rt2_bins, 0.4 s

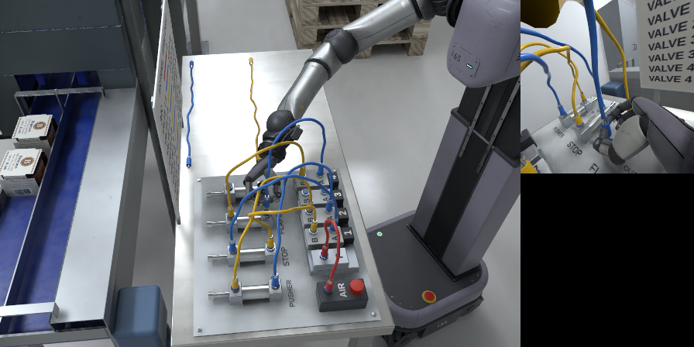R 646 55 80, 7 87 -49, 100 -6 2, 2, tips 15 28 89, 15 48 91, 6 38 52, -8 36 47. Base. Camera 938 657 893, -29 -62 -73, -91 42 -1

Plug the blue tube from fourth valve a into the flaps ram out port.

0 128 128 128 128 128 128 255 128 128 128 128 128 128 128 128 128 128 128 128 128 128 128
